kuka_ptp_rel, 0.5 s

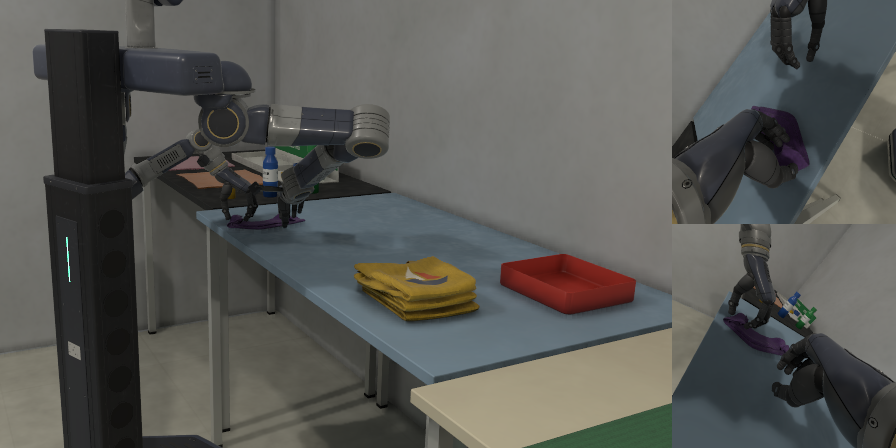R joints 47 84 -128 112 -27 -22 107, 448 -37 55, 28 32 -91, 60 67 42, 20, tips 15 30 125, 21 64 125, 4 65 125, -13 65 122, -28 67 109. L joints 54 28 -63 105 45 -85 -28, 448 145 32, -2 3 -100, -65 76 3, 36, tips 15 -21 124, 21 -72 126, 4 -72 125, -12 -73 121, -28 -74 109. Torso joints 546. Base. Camera -1016 -1417 564, 75 61 -25, 64 -77 2

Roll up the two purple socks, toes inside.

R: GRIP(20.4)
L: PTP_REL {A1 6.45, A2 -4.27, A3 0.11, A4 3.11, A5 1.56, A6 -0.78, A7 -5.49}
L: GRIP(35.9)
